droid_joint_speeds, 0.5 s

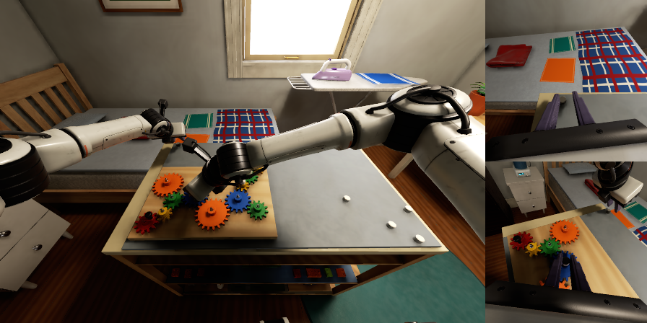R joints 96 15 -107 105 -122 44 54, 482 115 82, 39 51 -77, 79 -61 0, 19. L joints 87 20 -107 47 -112 39 48, 796 223 59, 70 3 -72, 4 -100 0, 33. Torso joints 318. Base. Camera 152 -9 492, 73 -8 -68, -10 -99 0

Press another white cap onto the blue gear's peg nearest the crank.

[-0.04, 0.00, -0.01, -0.01, -0.04, 0.00, 0.01, 1.00, 0.00, -0.01, 0.00, -0.02, 0.01, 0.00, -0.01, 0.74, -0.001, 0.000, 0.000, 0.000]
